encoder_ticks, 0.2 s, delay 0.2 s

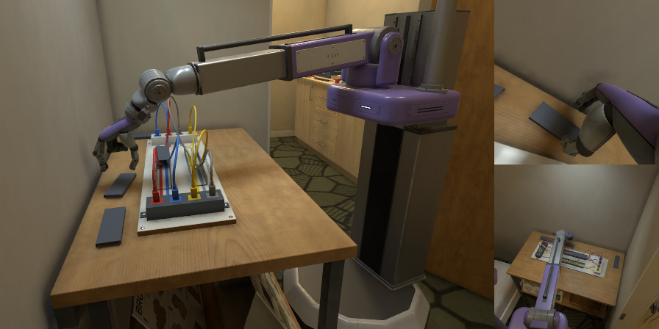R joints -2 83 236 -19 -49 31, 872 4 49, 0 -1 -100, 94 -35 1, 56, tips 15 12 122, 24 83 123, 6 84 123, -8 31 78, -19 32 70. Torso joints 689. Base. Camera 897 877 349, -39 -85 -35, -91 41 0
2021,2992,236,1837,1486,2400,56,15,12,122,24,83,123,6,84,123,-8,31,78,-19,32,70,689,0,0,2048

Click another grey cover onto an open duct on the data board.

2022,2988,236,1837,1491,2400,56,15,11,122,23,83,123,6,83,123,-8,31,77,-18,32,71,690,0,0,2048
